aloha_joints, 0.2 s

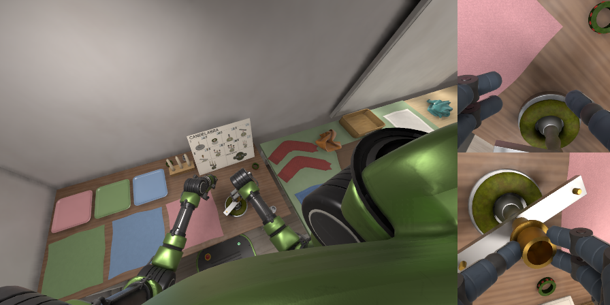R joints -12 -18 108 -22 -93 -84, 336 -167 182, -3 31 -95, -8 95 31, 21, tips 0 -18 144, 12 19 146, -12 20 146. L joints -33 -3 90 16 -50 154, 425 -33 167, 0 0 -100, 60 -80 0, 55, tips 0 37 145, 12 -36 146, -12 -35 146. Torso joints 841. Base. Head -20 58. Camera 96 -24 1073, 50 -18 -85, -34 -94 0
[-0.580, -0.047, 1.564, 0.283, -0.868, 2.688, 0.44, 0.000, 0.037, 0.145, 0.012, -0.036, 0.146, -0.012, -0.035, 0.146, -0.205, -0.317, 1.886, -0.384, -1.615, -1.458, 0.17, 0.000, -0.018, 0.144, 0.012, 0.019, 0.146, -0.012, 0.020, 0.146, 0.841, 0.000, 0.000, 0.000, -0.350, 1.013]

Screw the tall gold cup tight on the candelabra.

[-0.580, -0.047, 1.563, 0.284, -0.868, 2.688, 0.44, 0.000, 0.037, 0.145, 0.012, -0.036, 0.146, -0.012, -0.035, 0.146, -0.205, -0.317, 1.887, -0.361, -1.710, -1.221, 0.05, 0.000, 0.003, 0.135, 0.012, 0.002, 0.139, -0.012, 0.004, 0.139, 0.841, 0.000, 0.000, 0.000, -0.352, 1.013]
